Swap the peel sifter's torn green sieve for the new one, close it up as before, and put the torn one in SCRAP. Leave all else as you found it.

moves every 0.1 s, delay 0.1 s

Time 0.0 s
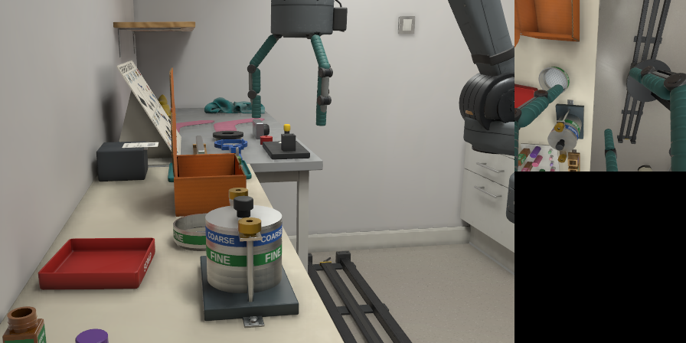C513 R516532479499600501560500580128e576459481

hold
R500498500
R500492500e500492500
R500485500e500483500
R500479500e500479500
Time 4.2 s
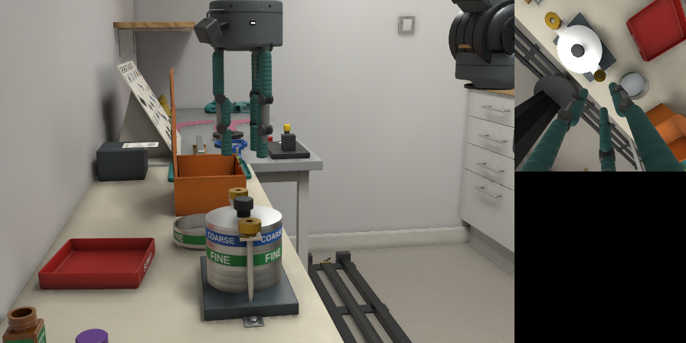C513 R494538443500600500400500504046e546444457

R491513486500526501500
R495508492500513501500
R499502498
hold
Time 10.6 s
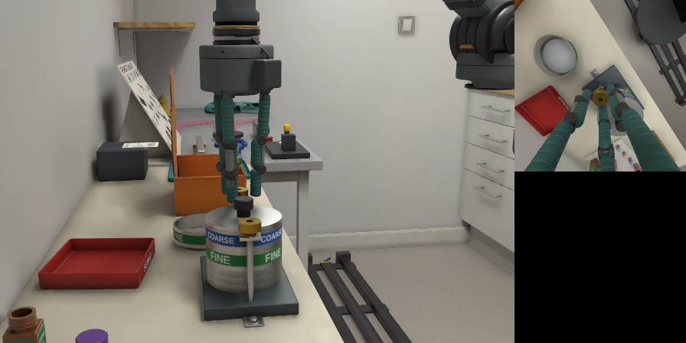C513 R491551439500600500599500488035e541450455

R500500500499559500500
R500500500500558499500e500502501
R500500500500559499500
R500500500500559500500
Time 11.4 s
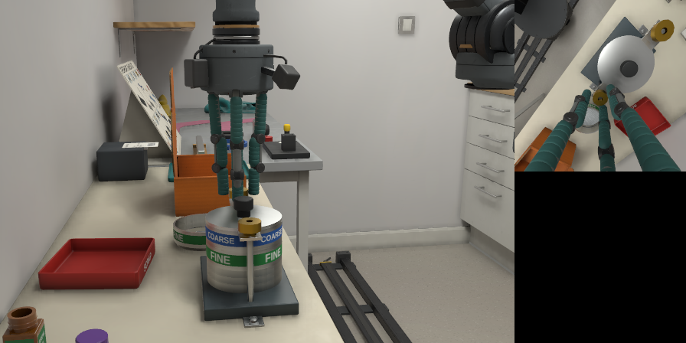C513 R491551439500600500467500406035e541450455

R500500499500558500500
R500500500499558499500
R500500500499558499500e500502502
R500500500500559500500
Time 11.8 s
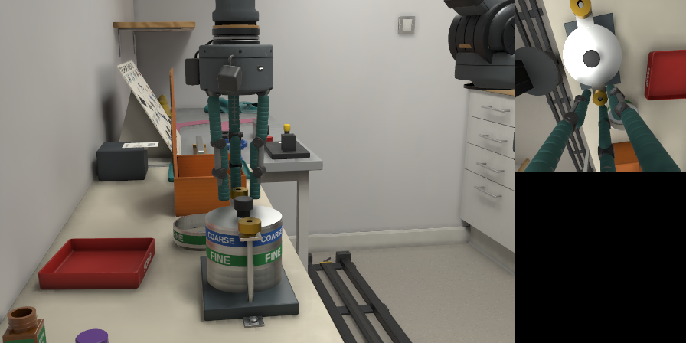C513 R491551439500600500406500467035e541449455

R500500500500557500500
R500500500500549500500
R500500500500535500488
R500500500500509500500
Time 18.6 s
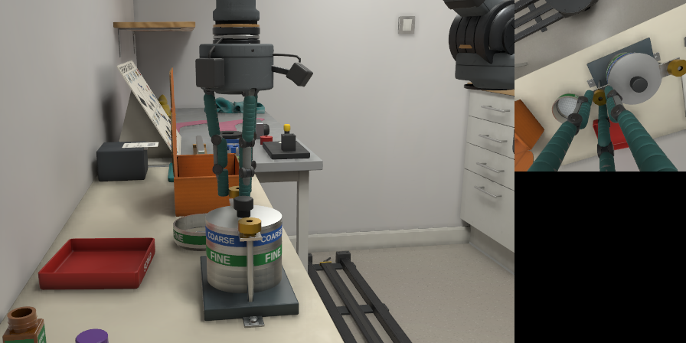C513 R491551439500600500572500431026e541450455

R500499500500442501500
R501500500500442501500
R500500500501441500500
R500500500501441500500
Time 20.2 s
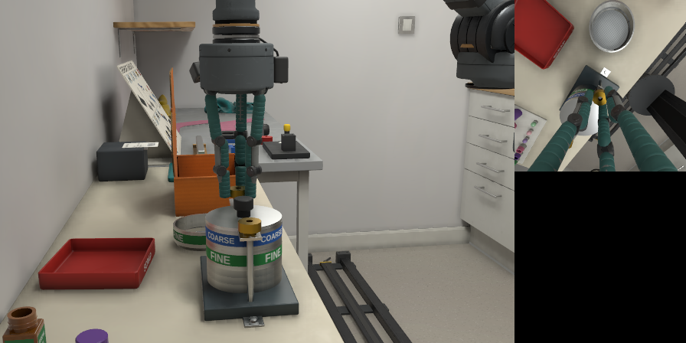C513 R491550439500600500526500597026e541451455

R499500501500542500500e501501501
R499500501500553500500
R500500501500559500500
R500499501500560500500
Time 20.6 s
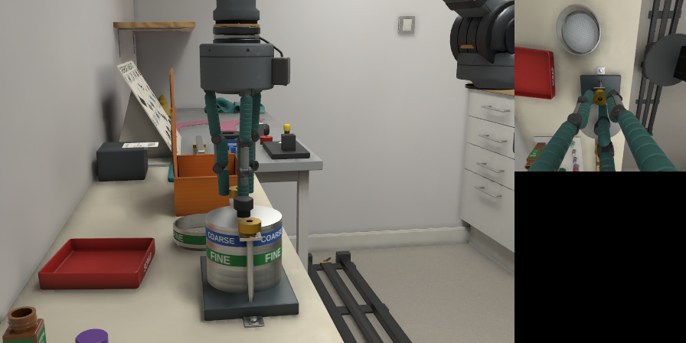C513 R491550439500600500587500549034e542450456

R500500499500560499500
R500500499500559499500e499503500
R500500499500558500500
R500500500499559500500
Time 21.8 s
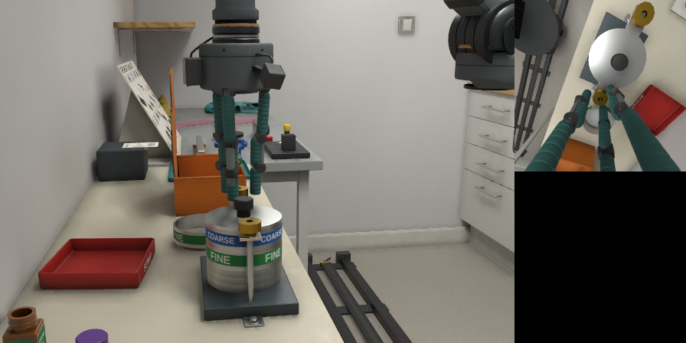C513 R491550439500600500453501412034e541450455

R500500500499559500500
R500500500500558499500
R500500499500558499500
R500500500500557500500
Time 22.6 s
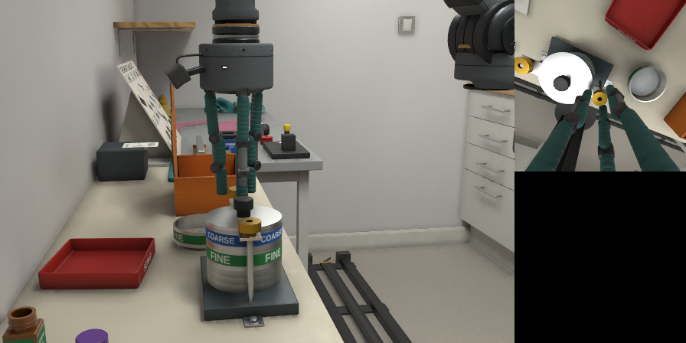C513 R491550439500600500402500521027e541448454

R500500501500460501500
R500500501500447501500
R500500501501442500496e501504502
R500500501501441500500
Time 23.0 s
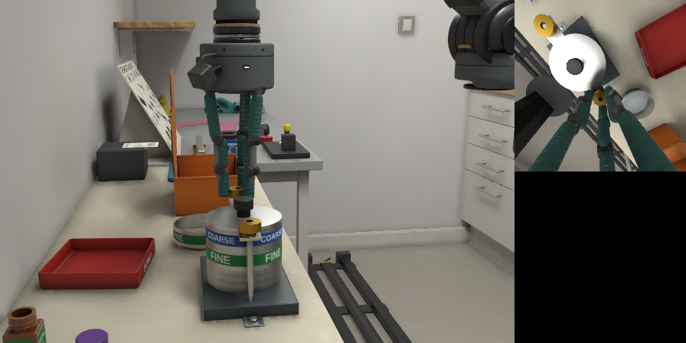C513 R491550439500600500411500454026e541449454

R500500501500441501500
R499500501500442501500
R499500500500441501500
R499500500500441501500
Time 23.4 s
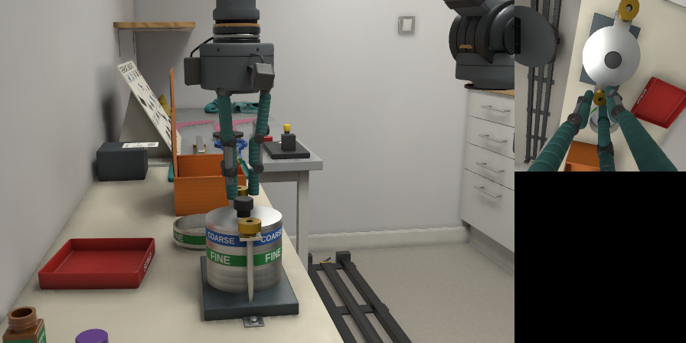C513 R492550439500600500480500402026e541450455

R499500500501442501500
R499500500501441501500
R499500500500441501500
R499499500500441501500
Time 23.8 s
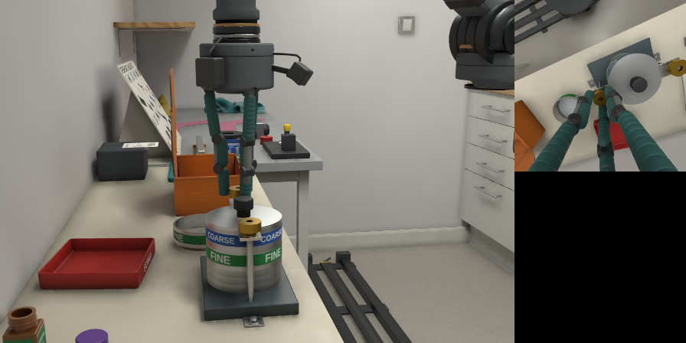C513 R491550439500600500572500430026e541450455

R499499500501441501500
R500499500501441501500
R500499500500442501500e501503503
R500499500500441500500
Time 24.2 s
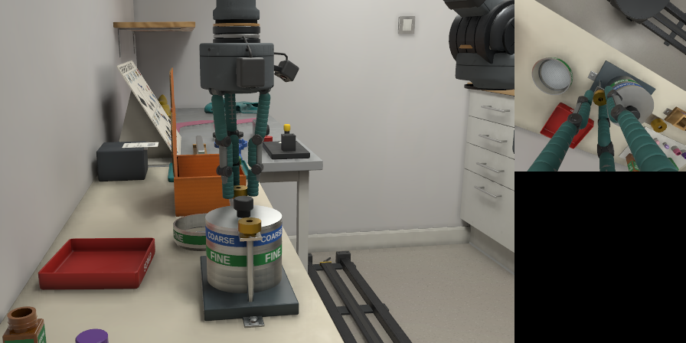C513 R491550439500600500599500512026e542450456

R500499500500441501500
R500499500500441501500
R500499500501442501500
R500498500501443501500
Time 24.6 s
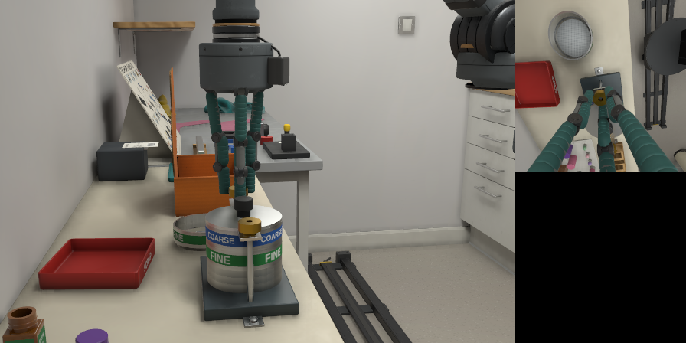C513 R491550439500600500561500579026e542451456

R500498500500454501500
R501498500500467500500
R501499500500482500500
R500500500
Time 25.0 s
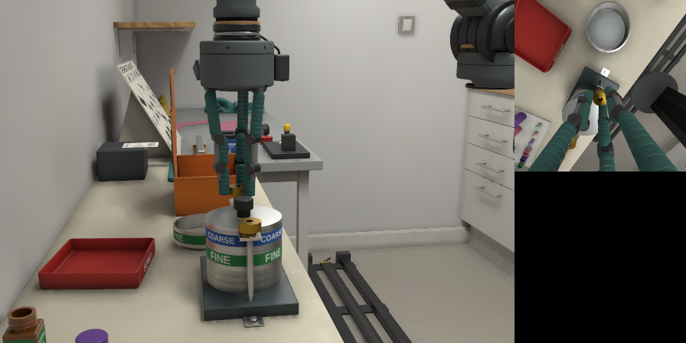C513 R491550439500600500513500599026e542450456

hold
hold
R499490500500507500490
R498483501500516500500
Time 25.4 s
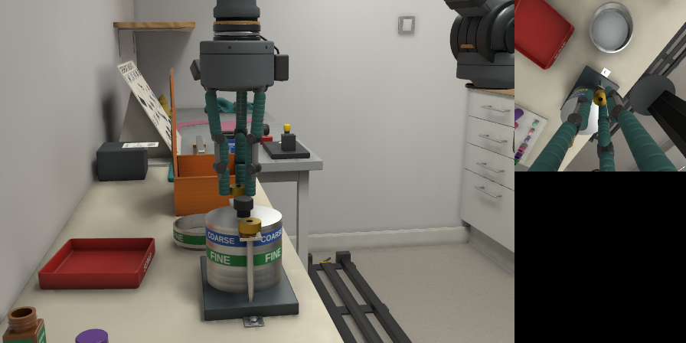C513 R491548439500600500517500598026e542450456

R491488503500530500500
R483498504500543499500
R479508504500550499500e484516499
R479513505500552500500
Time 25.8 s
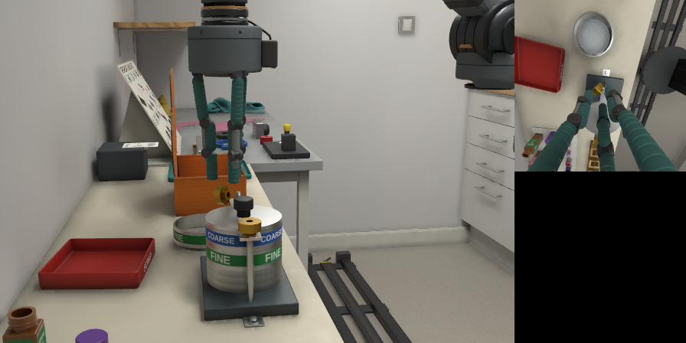C513 R485546440501600500570499572025e538452455

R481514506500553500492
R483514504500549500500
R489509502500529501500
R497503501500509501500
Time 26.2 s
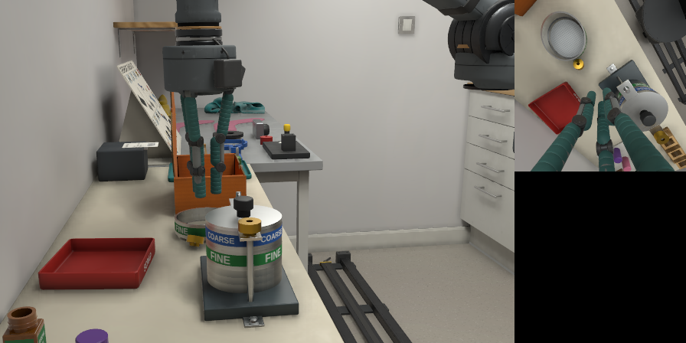C513 R478552442501600500599499514017e532458455

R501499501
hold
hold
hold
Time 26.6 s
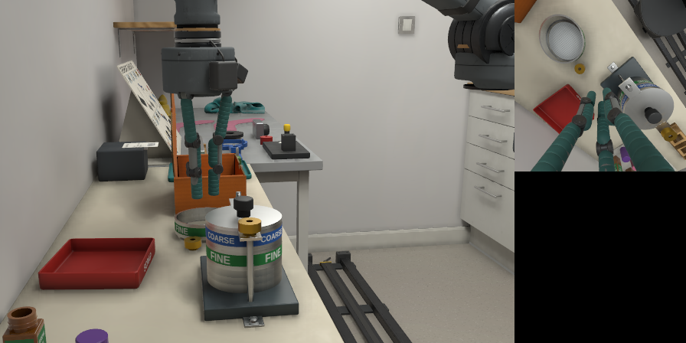C513 R478552443500600500599500513017e532458455

hold
R500490500500513500529
R501481498500528500500
R504481493500540500500
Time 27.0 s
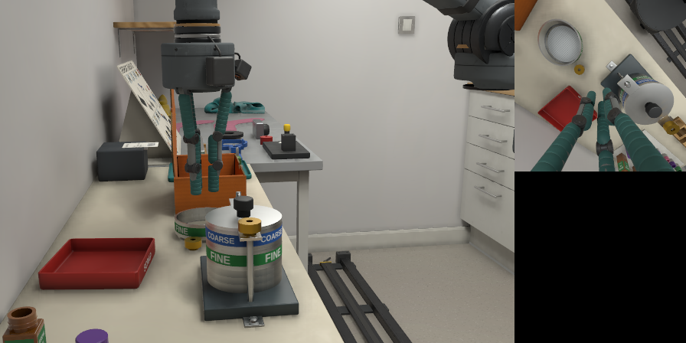C513 R478548442500600500600500492021e533456455

R507486488500549499500
R507491483500552499500
R508495482500554500500
R509497482500554500500
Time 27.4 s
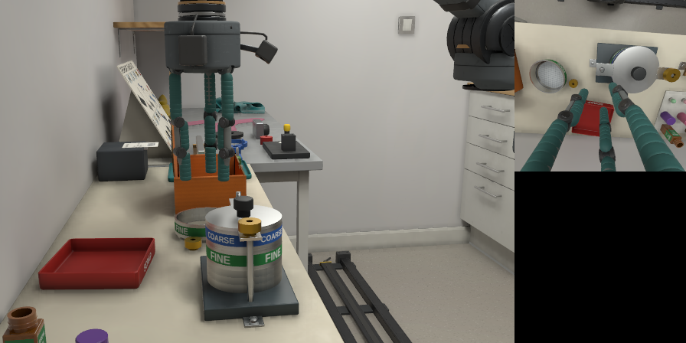C513 R481543436500600500566500425046e536452451

R509497482500554500500
R508498481499553499500e503498491
R508499481499554499500e504499492
R509499482500554500500e505498491
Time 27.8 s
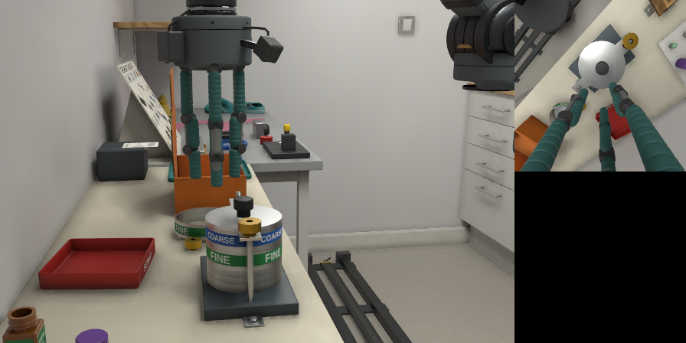C513 R485542427500600500479500402046e538451446

R509499481500554500500
R509500481500553500500
R509501481499553500500
R509501482499553499500
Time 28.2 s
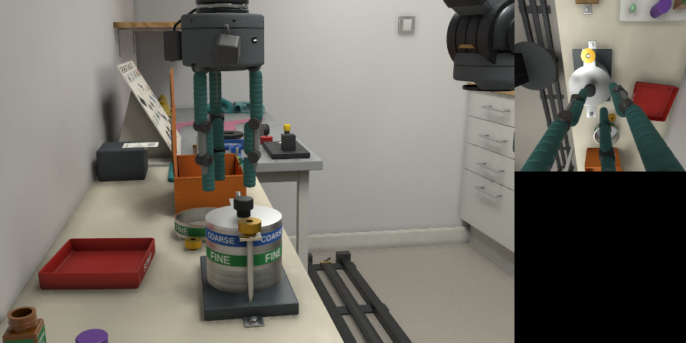C513 R489542418500600500415500448046e540449442

R509500482500553499500
R509501482500553500500
R509503481500554500500
R508504482500554500500
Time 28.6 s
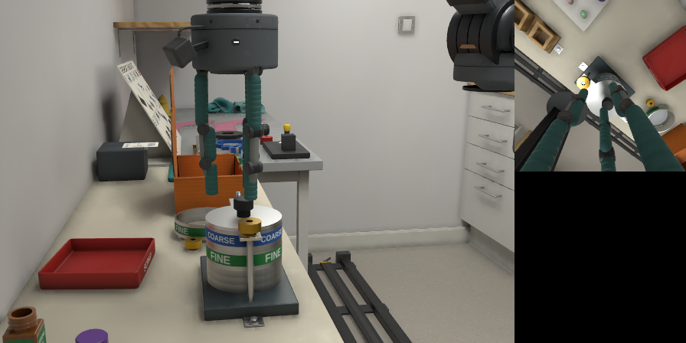C513 R493543411500600500401500516046e541448437

R508506483500553499500
R506512486499552499500e500505493
R505517490500548500500e499507494
R503515495500530500500
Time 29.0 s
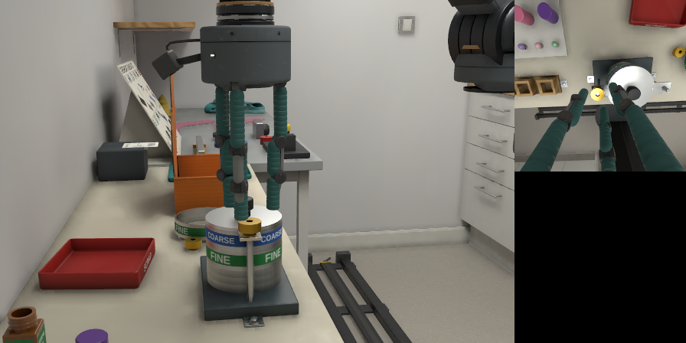C513 R495548405500600500441500581046e541450432

R501512498500513500470
R500508499
R500503500
hold
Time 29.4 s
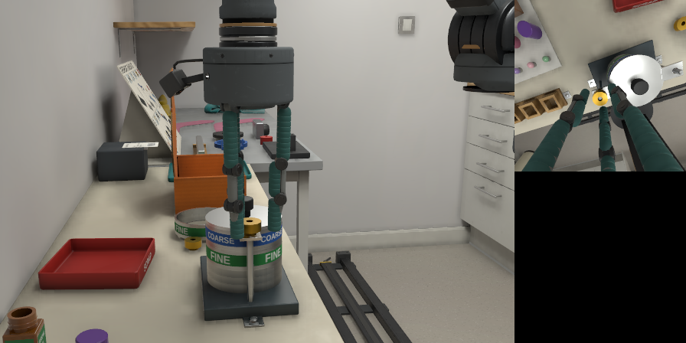C513 R496551404500600500451500587034e541451431

hold
hold
hold
hold
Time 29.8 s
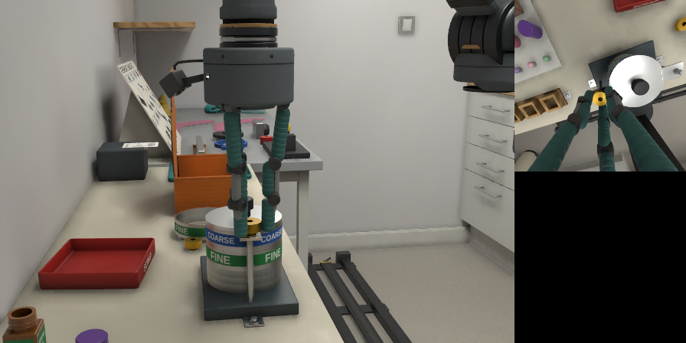C513 R495551404500600500450500587026e541451431

R500500501500489500500
R500500501500475500500
R500500500500461500500
R500500500500450501500
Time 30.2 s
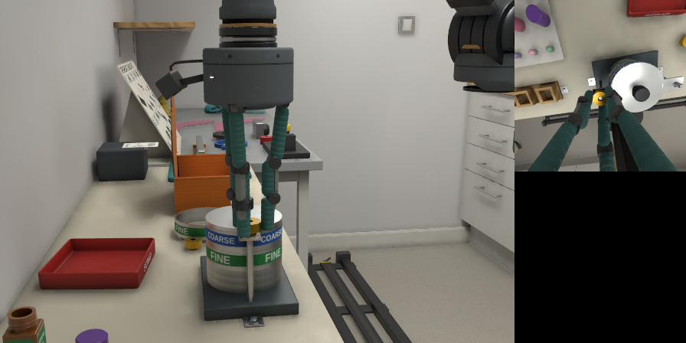C513 R495551404500600500424500565026e540451432

R500500500500445501500
R500500500500445501500
R500500500500445501500
R500500500500445501500
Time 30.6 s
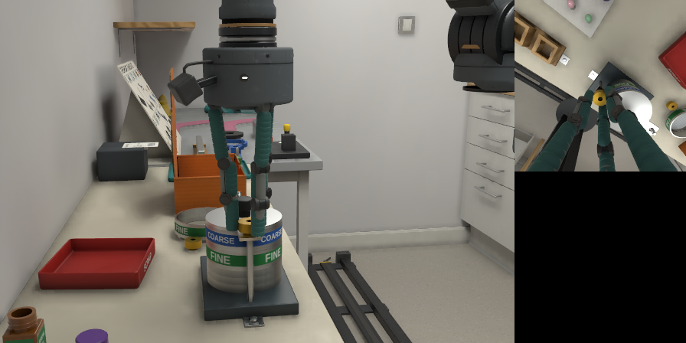C513 R495551404500600500403500477026e540452432

R500500500500445501500
R500500500500445501500
R500500500500445501500
R501500500500445501500
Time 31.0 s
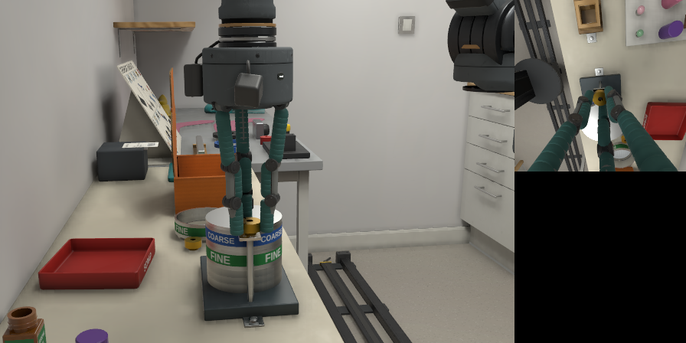C513 R495551404500600500443500418026e540452432

R501500500500446501500e501502502
R501500500500445501500
R501500500500445501500
R501500500500445500500
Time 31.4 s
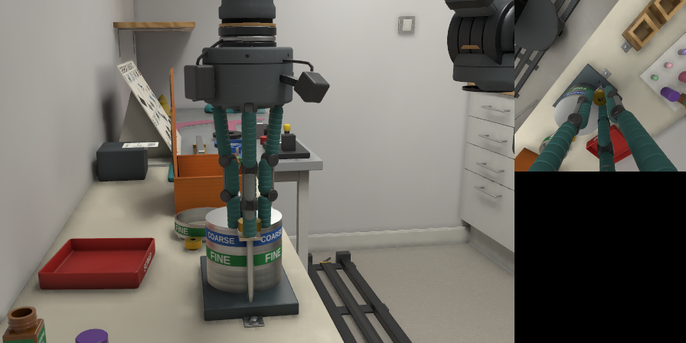C513 R495551404500600500523500403026e541452433

R501500500500445500500
R501500500500445501500
R501500500500445501500
R501500500500445501500
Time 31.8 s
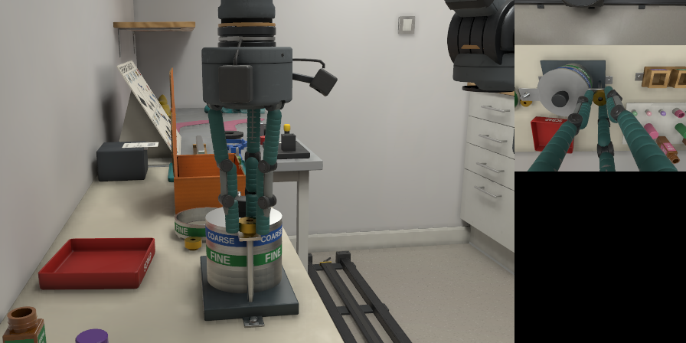C513 R495551404500600500592500462026e541452433

R501500500501445501500
R501500500501445501500
R501500501500445500500
R501500501500445500500e500503503
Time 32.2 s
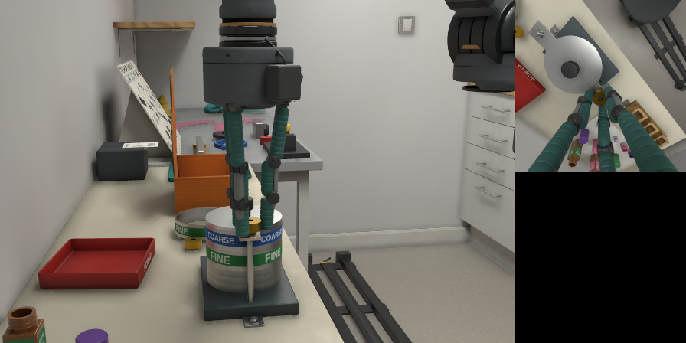C513 R495551404500600500594500533026e541452433

R501500501500445501500
R501500501500445501500
R501500501501445501500
R501500501501447501500
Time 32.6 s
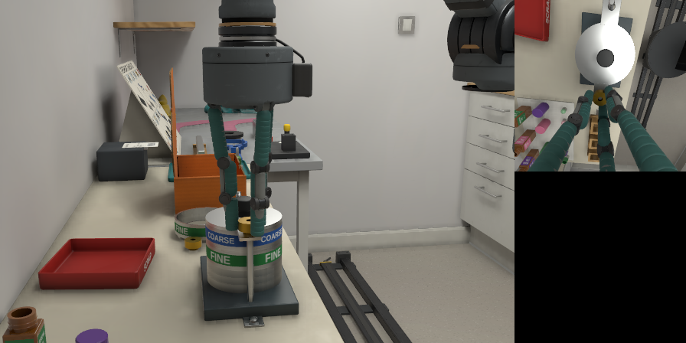C513 R495551404500600500529500596026e541453433

R501500501500457501500
R500500501500469501500
R500500501500484501500
hold
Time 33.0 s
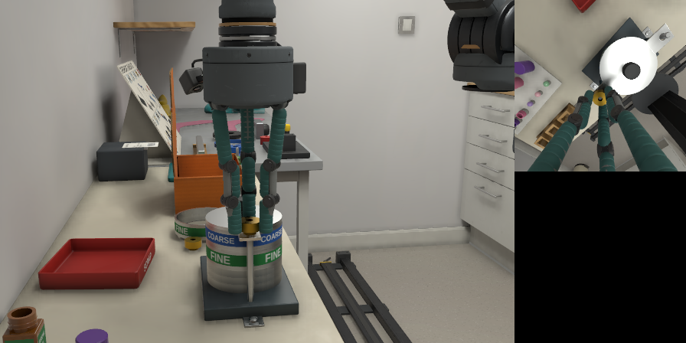C513 R495551404500600500490500599026e541453433

hold
R500500500500510500510
R500500500500522500509
R500500500500538500500
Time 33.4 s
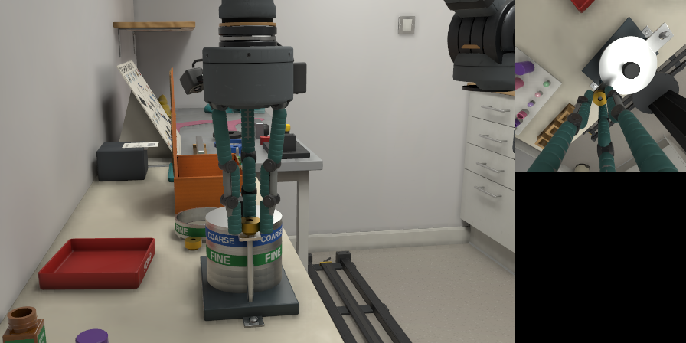C513 R496551404500600500513500599035e541453433

R499499500500552500500
R499500500500558500500e501501501
R500500500500559500500
R500500500500559499500
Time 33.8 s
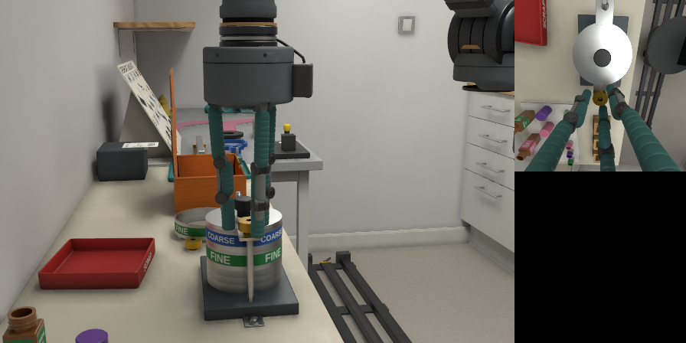C513 R495551404500600500584500554035e541453433

R500500500500559499500
R500500500500559500500
R500500500500558500500
R500500500499558500500
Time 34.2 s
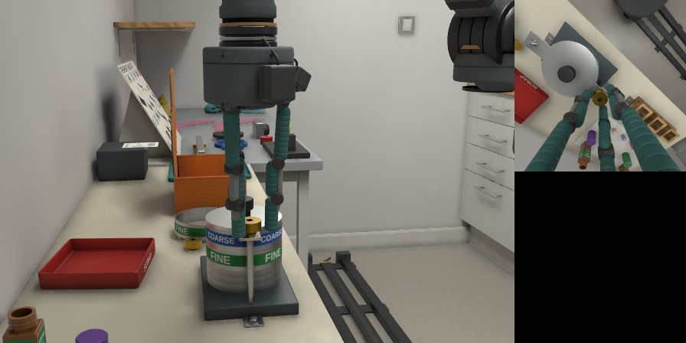C513 R495551404500600501598500479035e541452432

R500500500499559500500e500501502
R500499500500558499500
R500500500500558499500
R500501499500558500500
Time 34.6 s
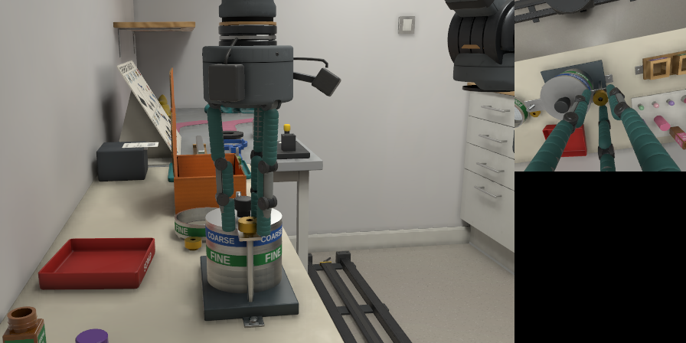C513 R495551404500600500545500411035e540453432

R500500500500559500500
R500499500499559500500
R500500500499559500500
R500500500500558499500e500501501
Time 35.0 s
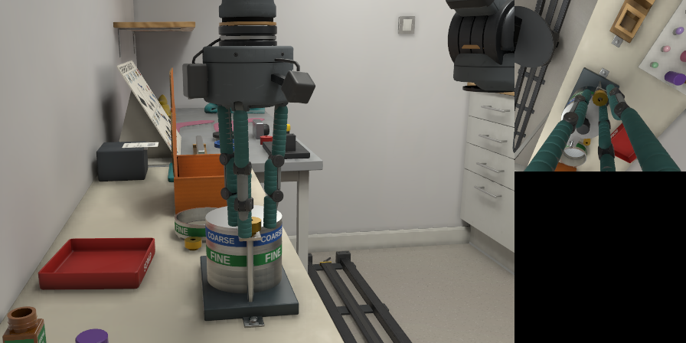C513 R495551404500600500448500415035e541452432

R500500500500559499500
R500500500500559500500
R500500500500557500500
R500500500500548500500
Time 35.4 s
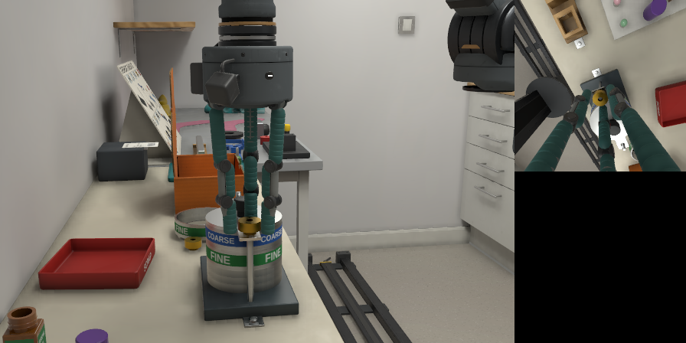C513 R495551404500600500401500484035e541452432

R500500500500535500486
R500500500500509500500
R500500500500482500500
R500500500500460500500
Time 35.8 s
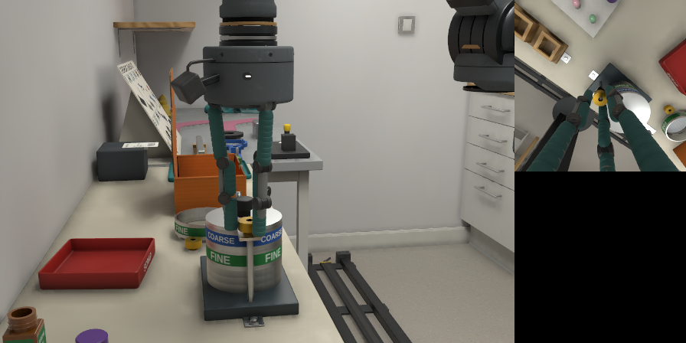C513 R495551404500600500401500484027e541451432

R500500500500447500500
R500500500500442501500e501504504
R500500500500441501500
R500500500500441501500
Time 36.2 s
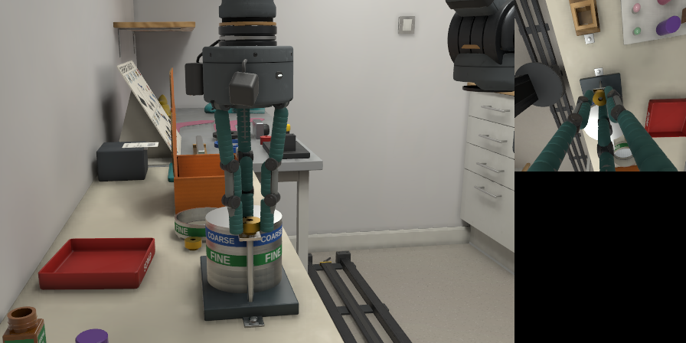C513 R495551404500600500450500414026e541453433

R500500499500441501500
R500500499500441501500
R500500499500441500500
R500500499500441500500
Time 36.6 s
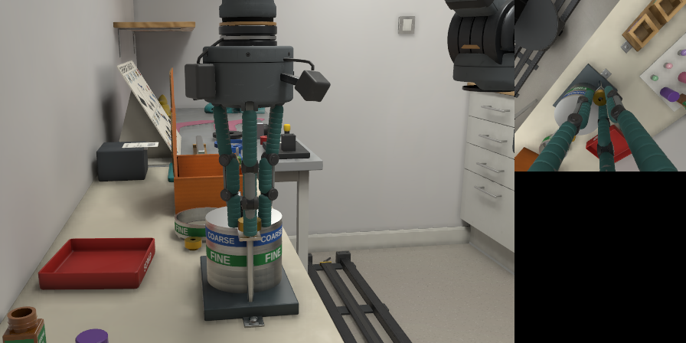C513 R495551404500600500536500407026e541453433

R501500499500441501500
R501500499500442501500
R501500499500442501500
R501500499500441501500
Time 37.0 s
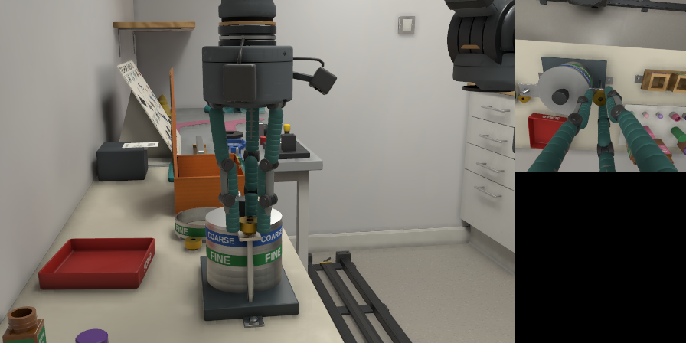C513 R495551404500600500595500470026e541452433

R501500500500441501500
R501500500500441501500
R501500500501441500500
R501500500501442501500
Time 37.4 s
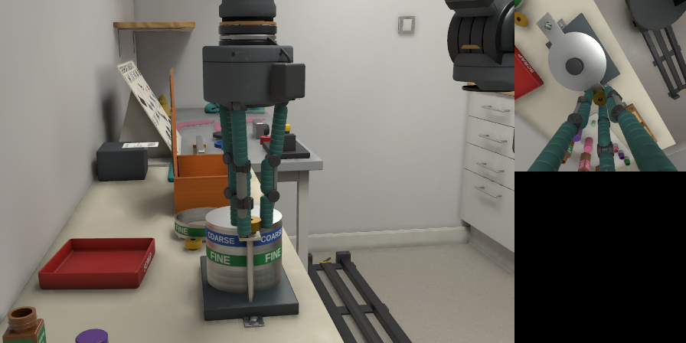C513 R495551404500600500589500546026e541453433

R501500500500442501500e501503503
R501500500500442501500
R501500500500443501500
R501500500500453501500
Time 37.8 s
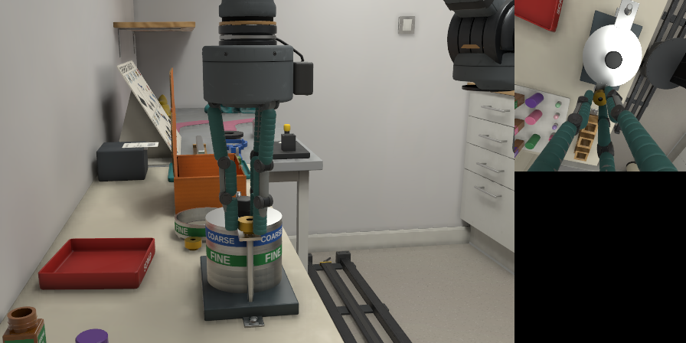C513 R495551404500600500513500599026e541453433

R501500500500467500500
R501500500500482500500
hold
hold
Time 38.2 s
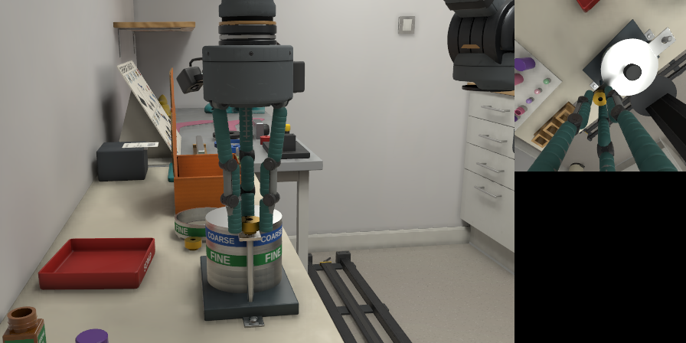C513 R495551404500600500490500599026e541453433

R500500500500513500510
R500500500500527500508
R500500500500542500500
R500500500500553500500
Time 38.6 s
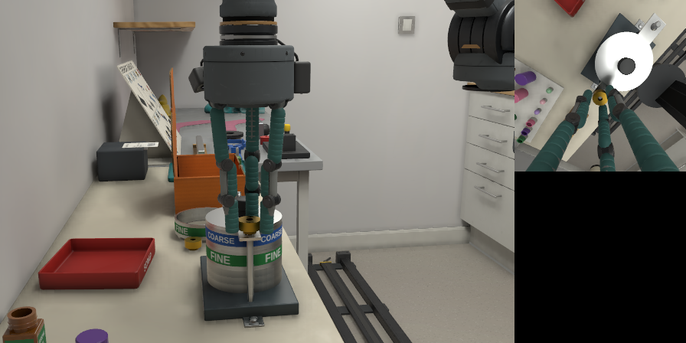C513 R495551404500600500527500596034e541453433

R500500500500557499500
R500500500500559499500
R500500501500559499500e500502502
R500500500500558500500
